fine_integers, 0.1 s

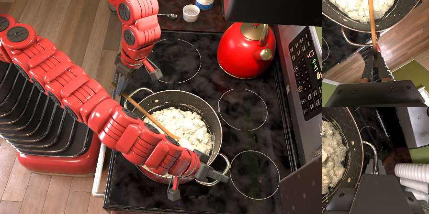R 835 -447 1037, 71 2 -71, 59 -56 58, 12. L 526 -210 1088, -32 -11 -94, -43 -87 24, 11. Camera 677 -659 1784, -3 49 -87, 100 7 0
83494,-44683,103702,23163,12354,9739,1150,52612,-21002,108822,28457,-7001,-4241,1083

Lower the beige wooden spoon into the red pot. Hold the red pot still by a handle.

83484,-44758,103715,23116,12503,9684,0,52612,-20990,108697,28469,-6992,-4273,3383
